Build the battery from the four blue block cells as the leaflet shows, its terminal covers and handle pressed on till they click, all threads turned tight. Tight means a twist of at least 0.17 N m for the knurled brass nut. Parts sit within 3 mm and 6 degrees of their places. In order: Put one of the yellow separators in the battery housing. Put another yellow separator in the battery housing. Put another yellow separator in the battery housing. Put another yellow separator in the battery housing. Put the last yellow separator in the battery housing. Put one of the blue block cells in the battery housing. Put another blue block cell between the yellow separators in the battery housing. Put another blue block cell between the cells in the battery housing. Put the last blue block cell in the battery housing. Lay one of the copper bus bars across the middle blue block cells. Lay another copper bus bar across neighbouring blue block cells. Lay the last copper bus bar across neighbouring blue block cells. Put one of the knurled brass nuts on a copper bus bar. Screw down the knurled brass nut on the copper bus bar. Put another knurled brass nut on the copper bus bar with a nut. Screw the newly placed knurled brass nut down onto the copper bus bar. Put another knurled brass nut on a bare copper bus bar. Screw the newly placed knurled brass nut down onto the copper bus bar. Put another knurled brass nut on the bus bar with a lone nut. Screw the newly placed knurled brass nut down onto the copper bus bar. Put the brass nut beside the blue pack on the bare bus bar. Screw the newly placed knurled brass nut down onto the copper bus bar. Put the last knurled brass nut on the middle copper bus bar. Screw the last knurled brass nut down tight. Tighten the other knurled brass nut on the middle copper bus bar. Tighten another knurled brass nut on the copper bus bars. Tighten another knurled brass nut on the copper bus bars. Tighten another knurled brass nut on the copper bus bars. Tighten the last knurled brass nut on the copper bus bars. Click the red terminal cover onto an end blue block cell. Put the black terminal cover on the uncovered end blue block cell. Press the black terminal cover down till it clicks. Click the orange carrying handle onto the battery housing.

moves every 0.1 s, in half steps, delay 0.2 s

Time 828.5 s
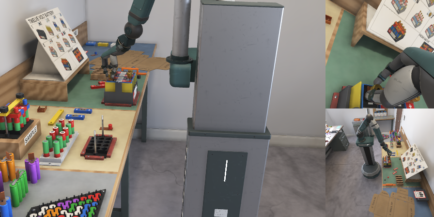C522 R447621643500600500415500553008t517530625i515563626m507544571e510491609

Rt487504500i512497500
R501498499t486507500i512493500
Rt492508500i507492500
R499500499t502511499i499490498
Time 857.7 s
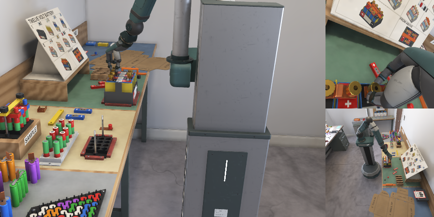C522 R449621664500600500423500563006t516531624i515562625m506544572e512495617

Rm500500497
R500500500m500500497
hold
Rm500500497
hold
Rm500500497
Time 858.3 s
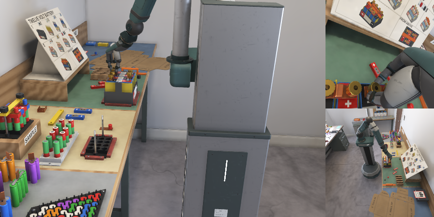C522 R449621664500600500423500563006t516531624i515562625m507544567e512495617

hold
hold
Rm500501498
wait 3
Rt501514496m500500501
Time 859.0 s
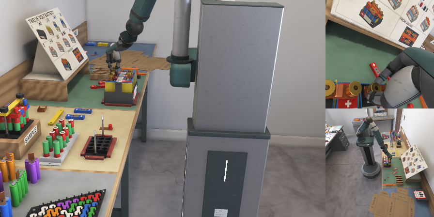C522 R449621664500600500423500563007t516531624i515562625m507545562e512495617

Rt500500499i500500499m500500502
Rt499495500i500505500m500500503
Rt496496500i504504500
Rt491499500i509501500m500500502
Rt487504500i512496500m500499502
Rt489506500i511494500
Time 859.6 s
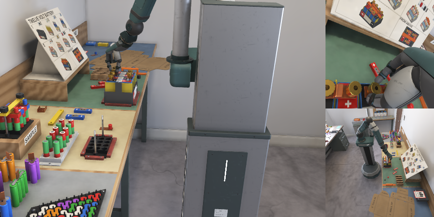C522 R449621664500600500423500563013t513528624i518566625m507545565e512495617

Rt496509500i504492500m500500502
Rt506512499i497488498
Rt511515497i492484495
Rt514511498i493488495
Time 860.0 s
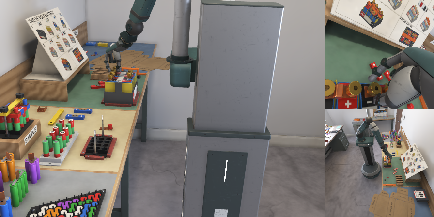C522 R449621664500600500423500563002t502535624i529558625m507544567e512495617

Ri494489495m500500501
Rt513511497
Rt514512497i496489495
Rt514513495i495488494
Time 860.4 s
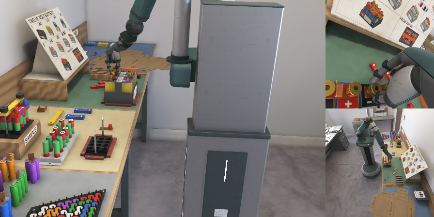C522 R449621664500600500423500563001t504535624i525557625m507545568e512495617

Rt514514495
Rt515515495i496487494
Rt515516495
hold
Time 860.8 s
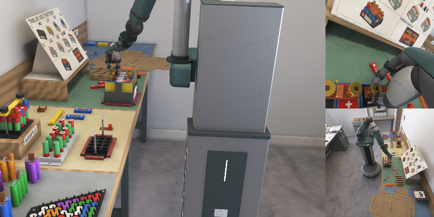C522 R449621664500600500423500563003t506534623i521559625m507545569e511495617

Rt510499500i497502500
Rt510496500i497505500
Rt509495500i497506500
Rt502497500i500503500
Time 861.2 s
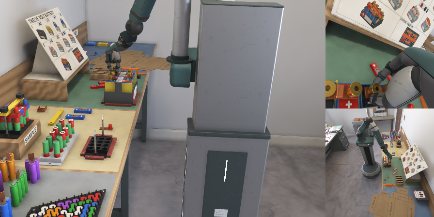C522 R449621664500600500422500563008t511530624i517562625m507545569e511495617

Rt493499500i506501500
Rt487503500i511497500
Rt486507500i513494500
Rt492508500i508493500
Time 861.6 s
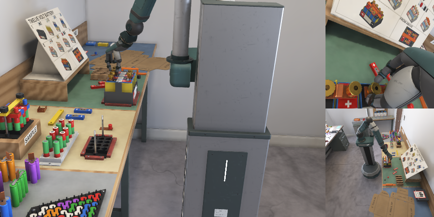C522 R449621664500600500423500563013t512527624i520566625m507545569e512495617

Rt502511499i500490498
Rt509514498i493486496
Rt512516497i492485495
Rt513511498i494489496
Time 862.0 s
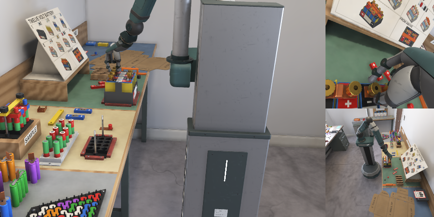C522 R449621664500600500423500563000t503535624i528557624m507545569e512495617

Rt513511497
Rt514512497i496489495
Rt513513496i495488494
Rt514514495i495487494
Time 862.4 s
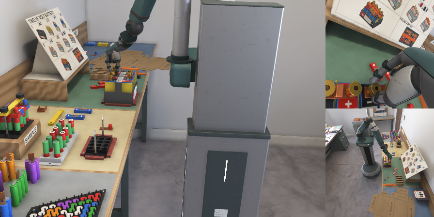C522 R449621664500600500423500563002t506534624i525557625m507545569e512495617

Rt513515494i495486494
Rt513516494
Rt513517494
hold
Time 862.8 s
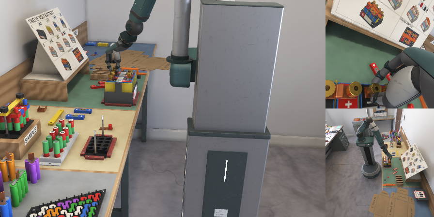C522 R449621664500600500423500563004t508532624i519559625m507545569e511495617

Rt509498500i497504500
Rt509495500i497507500
Rt507496500
Rt497498500i503503500
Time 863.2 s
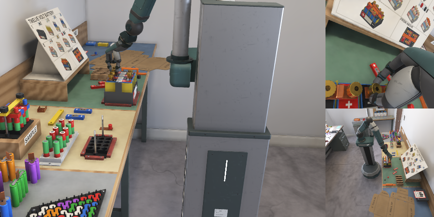C522 R449621664500600500422500563009t512530624i517562625m507545569e511495617

Rt489501500i509499500
Rt486505500i513495500
Rt489508500i510493500
Rt498509500i503491499
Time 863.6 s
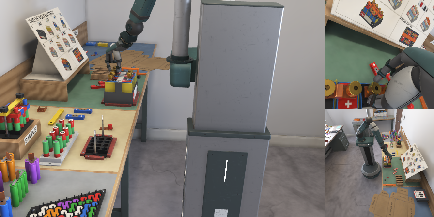C522 R449621664500600500423500563012t508528624i522565625m507545569e512495617

Rt507513499i496487497
Rt512515497i493485494
Rt514511498i494489495
hold
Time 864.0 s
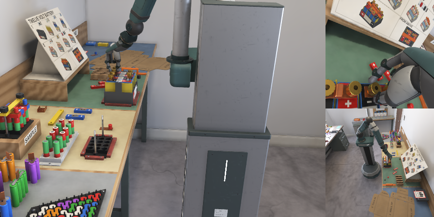C522 R449621664500600500423500563000t503536624i528556625m507545569e512495617

Rt514511497i495489495
Rt513513496i495488495
Rt513514495i494488494
Rt512515494
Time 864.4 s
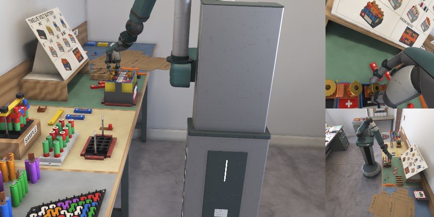C522 R449621664500600500423500563002t507534625i525557625m507545569e512495617

Rt512516494i495486494
Rt512517494
hold
Rt509500500i498502500
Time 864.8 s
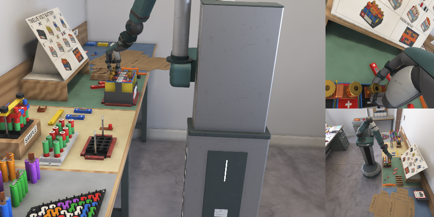C522 R449621664500600500423500563005t508532624i518559625m507545569e511495617

Rt509497500i498505500
Rt507496500i498506500
Rt500498500i501503500
Rt492500500i508500500
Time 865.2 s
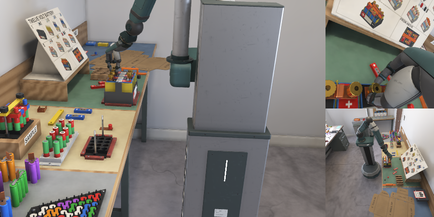C522 R449621664500600500423500563011t515529624i515564625m507545569e511495617

Rt487504500i512497500
Rt487506500i512494500
Rt494508499i506493499
Rt503511499i498489498
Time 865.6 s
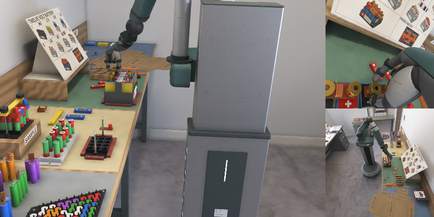C522 R449621664500600500423500563010t506529624i525564625m507545569e512495617

Rt510515498i493485496
Rt512515497i493485495
Rt514511498i495489496
Ri495489495
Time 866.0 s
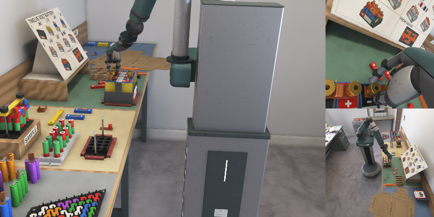C522 R449621664500600500423500563000t503536624i527556625m507545569e512495617

Rt514512497
Rt513514495i495488494
Ri495487494
Rt513516494i495487494
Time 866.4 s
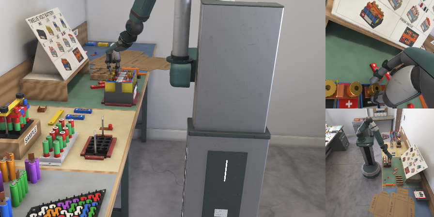C522 R449621664500600500423500563003t507533625i525557625m507545569e512495617

Ri496486494
Rt512518494
Ri499485494
Rt508498500i497504500
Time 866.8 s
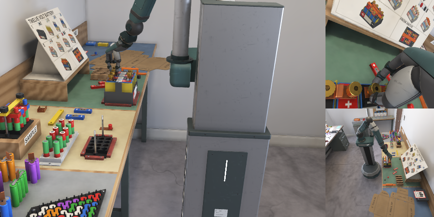C522 R449621664500600500423500563005t509532624i518560625m507545569e511495617

Rt508495500i497507500
Rt506496500i499506500
Rt496499500i505502500
Rt489502500i511498500
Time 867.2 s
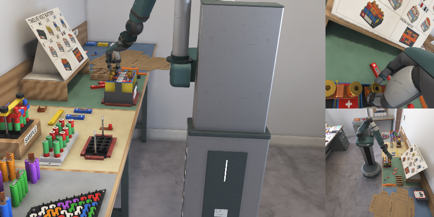C522 R449621664500600500423500563010t514529624i515564625m507545569e511495617

Rt486506500i513494500
Rt491507499i509493499
Rt499510499i501491498
Rt508513498i494487496
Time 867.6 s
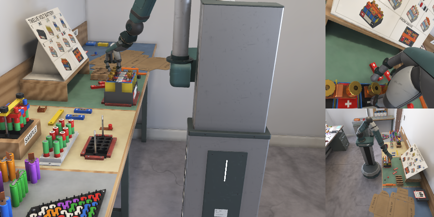C522 R449621664500600500423500563008t503531624i528562625m507545569e512495617

Rt512516497i493484495
Rt514511499i495489497
Rt514511498i495489496
Rt514512497i494489495
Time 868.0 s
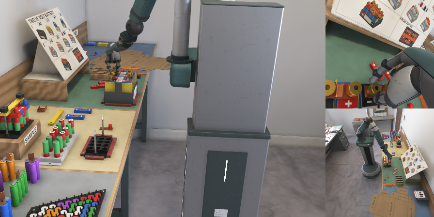C522 R449621664500600500423500563000t503536624i527556624m507545569e512495617

Rt512513495
Rt512515495i494488494
Rt512516494
Rt513517494
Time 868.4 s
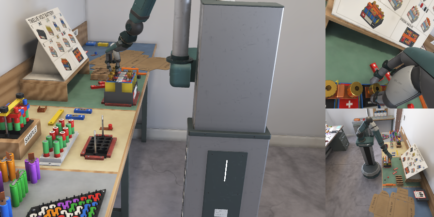C522 R449621663500600500423500563003t508533624i524557625m507545569e512495617

Ri498485494
hold
Rt508499500i498503500
Rt508496500i499506500
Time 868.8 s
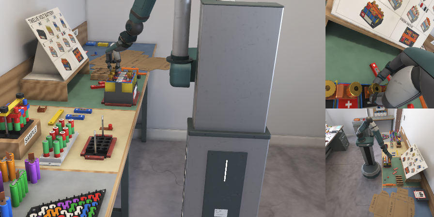C522 R449621664500600500423500563006t509531624i517560625m507545569e511495617

Ri499506500
Rt498498500i502503500
Rt490501500i509499500
Rt486504500i513495500
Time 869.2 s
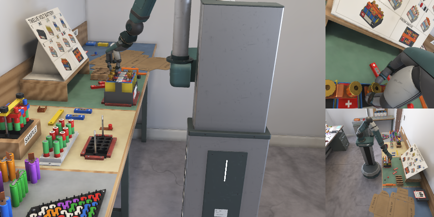C522 R449621664500600500423500563012t517528624i515566625m507545569e512495617

Rt488507500i512494500
Rt495508499i504492499
Rt505512498i497488497
Rt512515497i493485495
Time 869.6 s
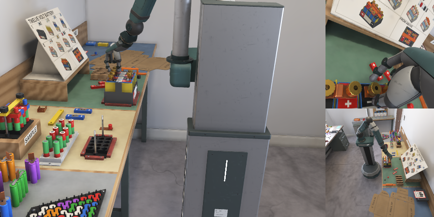C522 R449621664500600500423500563006t502532624i529561625m507545569e512495617

Rt515511498
Ri494489496
hold
Rt514512497i494489495
Rt513514495i494488494
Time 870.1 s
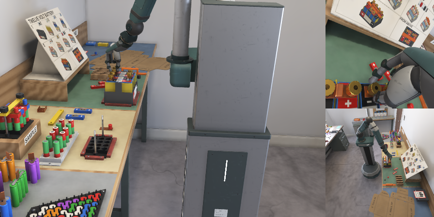C522 R449621664500600500423500563000t504535624i527556624m507545569e512495617

Rt512515494
Rt512516494i496487494
Rt512517494i497487495
hold
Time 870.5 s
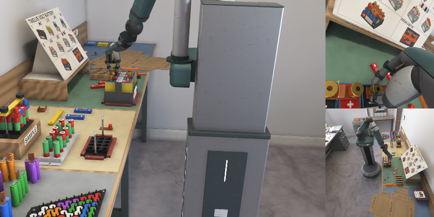C522 R449621663500600500422500563003t508533624i522557625m507545569e511495617

Rt507517494i499487495
Rt507511497i499493497
Rt506500499i499502499
Rt505496500i499506500
